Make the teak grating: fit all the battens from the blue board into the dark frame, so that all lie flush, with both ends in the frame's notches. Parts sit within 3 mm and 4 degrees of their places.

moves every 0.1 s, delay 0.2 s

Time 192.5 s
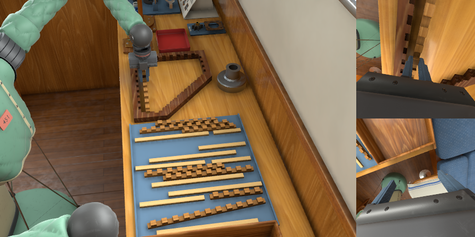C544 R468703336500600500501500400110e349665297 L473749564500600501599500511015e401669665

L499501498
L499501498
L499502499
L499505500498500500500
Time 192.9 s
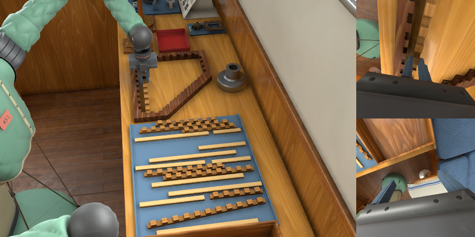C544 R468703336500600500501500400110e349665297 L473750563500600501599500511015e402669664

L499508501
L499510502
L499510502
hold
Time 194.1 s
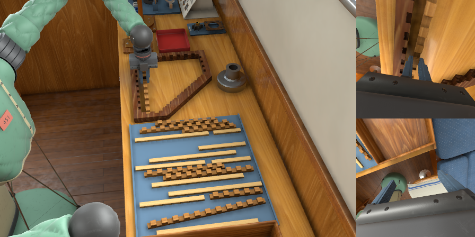C544 R468703336500600500501500400110e349665297 L473747564500600496599500511015e400670666

L499492500499500500500
hold
L500499501
hold
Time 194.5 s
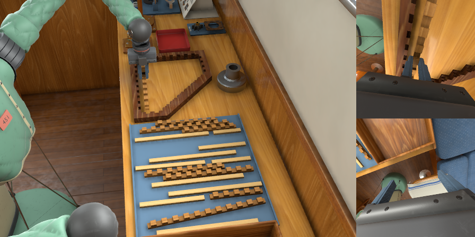C544 R468703336500600500501500400110e349665297 L473744563501600495599500511015e398670667

hold
hold
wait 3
L499502501
L499505501499499500500
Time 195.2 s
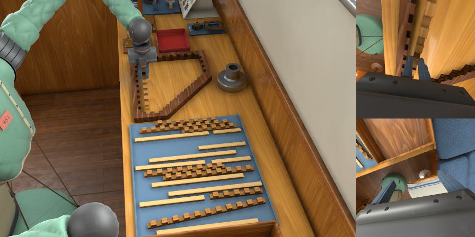C544 R468703336500600500501500400110e349665297 L473744563501600495599500511015e398669667

L499507500498499500500
L499507500
L499506500
L499504500
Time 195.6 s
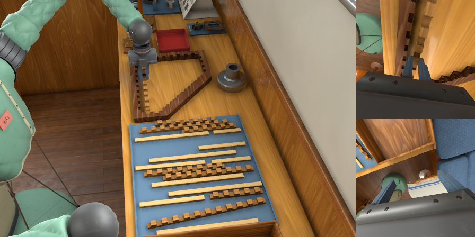C544 R468703336500600500501500400110e349665297 L473748563500600493599500512015e399671667

L499503500
L499502501
L499501503
L499501504
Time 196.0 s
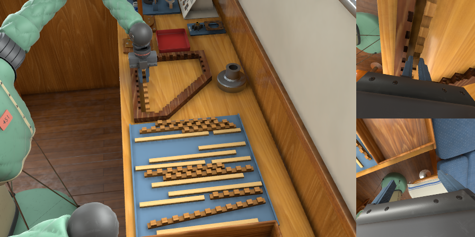C544 R468703336500600500501500400110e349665297 L473749563500600494599500512015e399672667

L499501503
L499502502
L499505501
L499507500500501500500
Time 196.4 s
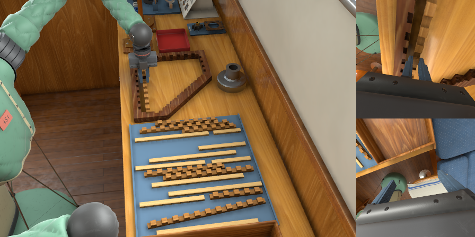C544 R468703336500600500501500400110e349665297 L473750564500600494599500512015e399672667

L499507500
L499507500
L499504501
hold
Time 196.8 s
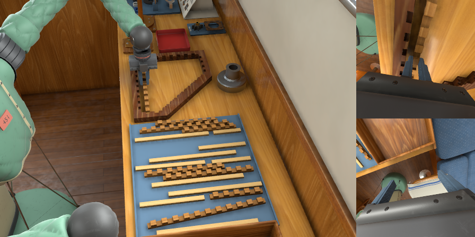C544 R468703336500600500501500400110e349665297 L473754563500600494599501512015e400673667

hold
hold
L499501501500500500510
L499501501500500500508
hold
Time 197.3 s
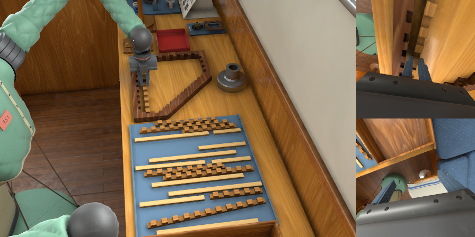C544 R468703336500600500501500400110e349665297 L473754563500600494599500512015e400674667

hold
L499497501
L499491501e502494498
L499484499
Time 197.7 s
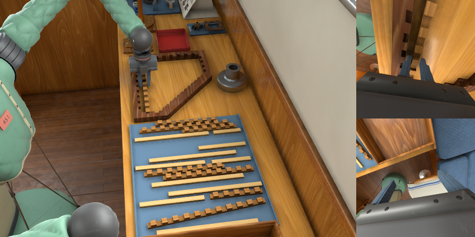C544 R468703336500600500501500400110e349665297 L473754564500600494599500512023e400674667

L502478492
L507476482500501500500
L513481469500504500500e533480478
L516489459500507500500e544479469
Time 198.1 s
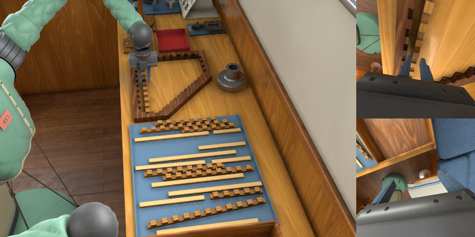C544 R468702336500600500501500400110e348665297 L474746559500600494599500511023e403669664

L518493452500510500500e549480464
L518496453501513499500e548485462
L518498453500515499500e547489460
L518498452500517500500e547491458
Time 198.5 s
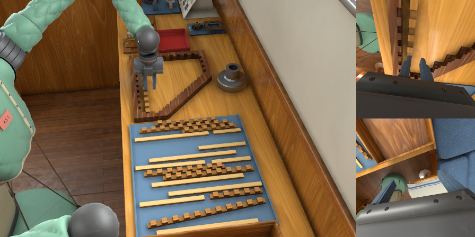C544 R468703336500600500501500400110e349665297 L482743539500600495600500496023e421660649

L518499452500517500500e545494457
L518499452500517499500e542497456
L518499453500517499500e539500457
L518498452500517499500e538501454
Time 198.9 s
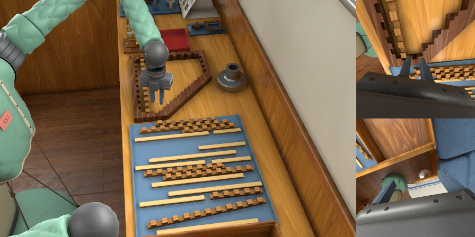C544 R468703336500600500501500400110e349665297 L489743517498600496596501471023e439656631

L518499453500516499500e535503455
L519498452500516499500e534504452
L518499453500516500500e532506452
L518498452500517499500e530508451
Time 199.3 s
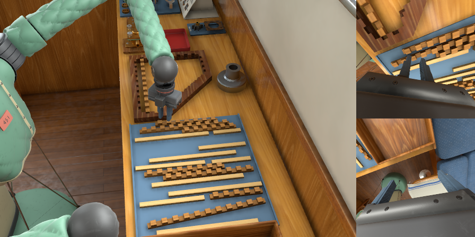C544 R468703336500600500501500400110e348665297 L497743495498600498585500448023e452656611

L519499451500517499500e528509449
L519499451500517499500e526511449
L518498453500517499500e523512450
L518498453500517499500e522513447
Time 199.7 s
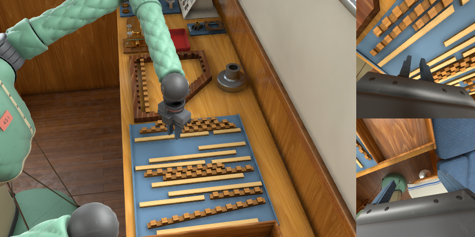C544 R468703336500600500501500400110e348665297 L506743470498600499566501425023e463658590

L519498453500516499500e519513448
L519499452500516499500e517514446
L519499452500517498500e515516445
L518498453500516498500e512516447
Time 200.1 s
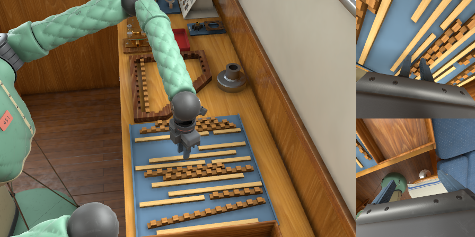C544 R468703336500600500501500400110e348665297 L514743448498600500545501411023e470662568

L518498452500515499500e511518442
L519498452499513499500e508517442
L518500454499509499500e505518443
L517501456500505499500e502519443
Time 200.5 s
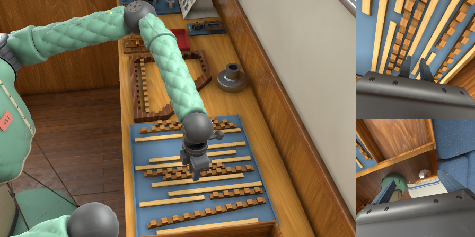C544 R468703336500600500501500400110e348664297 L521743429499600500527500404023e473667545

L515502462500502499500e500518447
L512503470
L508506480
L503507490
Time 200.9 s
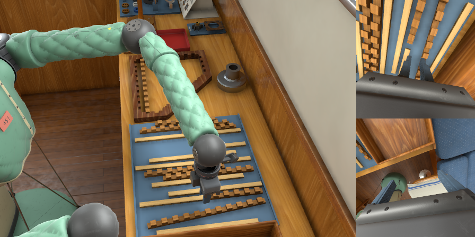C544 R468703336500600500501500400110e348664297 L527744411499600500522500402023e472673525

L501503497
hold
hold
hold
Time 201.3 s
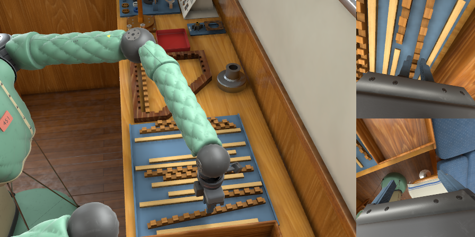C544 R468703336500600500501500400110e348664297 L528747408500600500522500403023e472675522

L499499501
hold
L499500501
L499505501
L499510501
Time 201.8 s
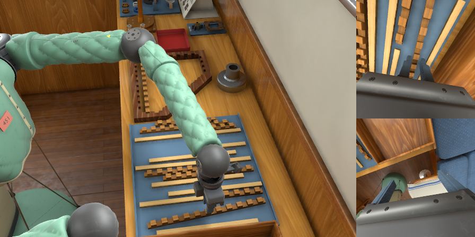C544 R468703336500600500501500400110e348664297 L528747408500600500522500403023e472675522

L499514501
L500514501
L499510502e500510490
L499506502
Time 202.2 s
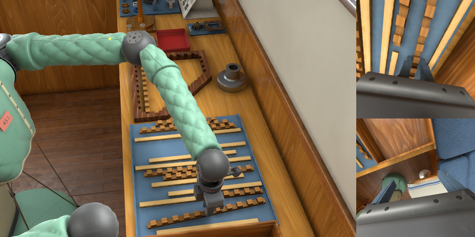C544 R468703336500600500501500400110e348664297 L529753408500600500522500403023e473679522

hold
hold
L499498501500501500477
hold
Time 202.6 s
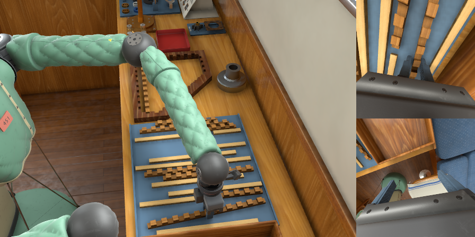C544 R468703336500600500501500400110e348664297 L529755408500600500522500403023e473679522

hold
hold
hold
hold
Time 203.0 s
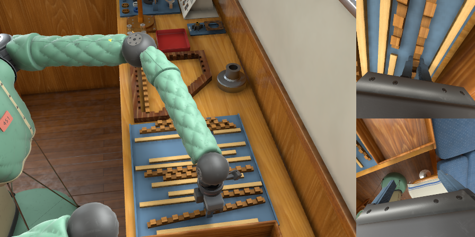C544 R468703336500600500501500400110e348664297 L529755408500600500521500402015e473679521

L498497501
L498491501
L499482502
L497474507
L494471514500499500500
L490475528500497500500e500487522
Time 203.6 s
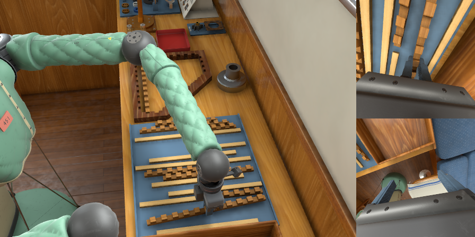C544 R468703336500600500501500400110e348664297 L528749410500600500521500402015e472676523

L485483542500494500500e500485537
L483489549499490500500e500488544
L482494551500487501500e498491545
L482497551500485501500e496491543
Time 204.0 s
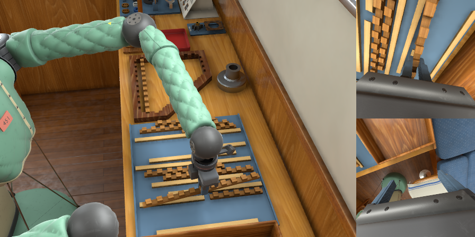C544 R468703336500600500501500400110e348664297 L523741426501600499531499405015e473667542

L482499550500484500500
L482498551501483500500
L482499551501483501500e492496541
L482499552500483501500e489494542
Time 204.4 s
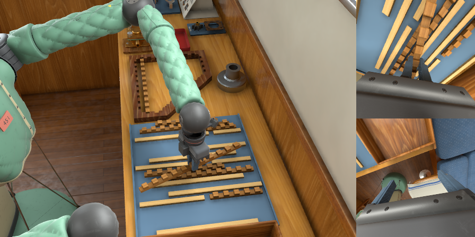C544 R468703336500600500501500400110e348665297 L516741451501600500555500417015e470661564

L482499552500483500500e487494542
L482499551500483500500e486495540
L481498551500483501500e484495541
L481498551500483501500e483497540
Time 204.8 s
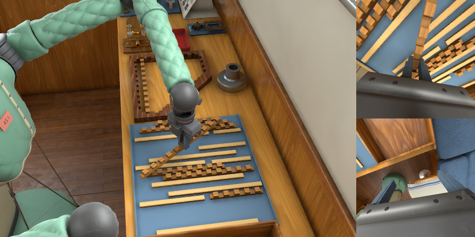C544 R468703336500600500501500400110e348665297 L510741471501600500573499431015e464657586

L482499551500483500500e481498539
L482499552500483500500e479498539
L481499552500483501500e477498539
L482498551500483501500
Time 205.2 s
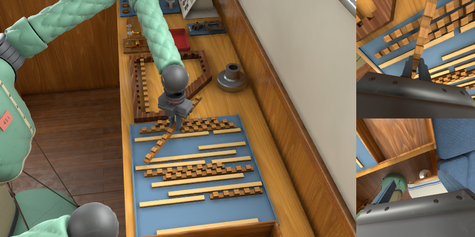C544 R468703336500600500501500400110e348665297 L503741493500600499588499453015e454654607

L482499550501483500500
L482498551501483500500
L482499551500484500500e471503536
L482499551500483500500e469503535
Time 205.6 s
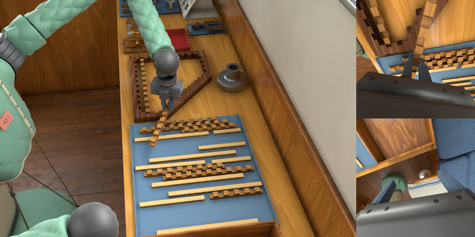C544 R468703336500600500501500400110e348665297 L495741519500600500598500480015e441654626

L482498550500483501500e469505532
L482499550500485501500e467508533
L482499550501488500500e465511534
L482500550501491500500e464513533
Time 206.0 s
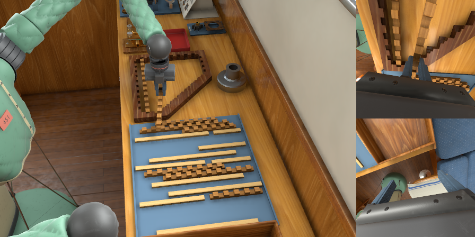C544 R468703336500600500501500400110e348665297 L489741538500600499600500502015e426656644

L483501548500494500500e465515529
L486502541e471515523
L488505534e477514518
L492508521
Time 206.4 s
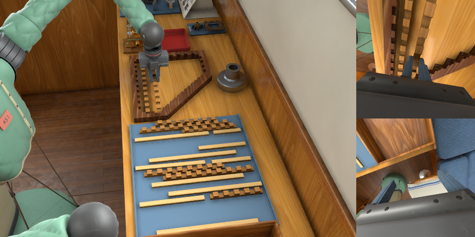C544 R468703336500600500501500400110e348665297 L483742559500600499599500512015e409663659

L496510510
L498506504
hold
L499499501
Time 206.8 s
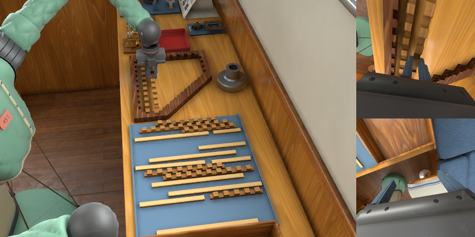C544 R468703336500600500501500400110e349665297 L481746565500600500599500511015e405666662

hold
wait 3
L500499500
hold
hold
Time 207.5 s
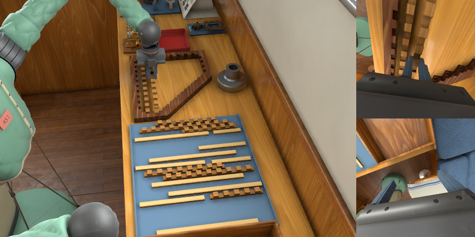C544 R468703336500600500501500400110e349665297 L481746565500600500599500511015e405666662

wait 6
L498502502
L498505503
L498507503501501500500
L499507502
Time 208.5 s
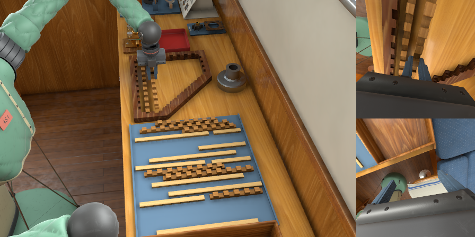C544 R468703336500600500501500400110e349665297 L481747565500600500599500511015e405667663

L499506502
L499504502
L499502501
L499502500
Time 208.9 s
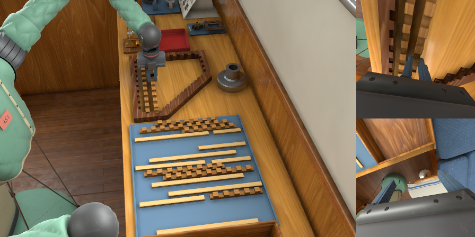C544 R468703336500600500501500400110e349665297 L481751565500600500599500511015e405668663

L499502499501500500500
L499501498
L499501498
L499502499499500500500
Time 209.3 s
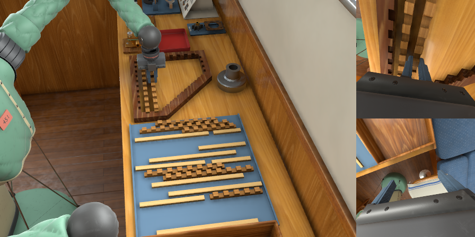C544 R468703336500600500501500400110e349665297 L481752565500600501599500511015e406668662

L499505500
L499507502499501500500
L499507502
L499506501e505500497
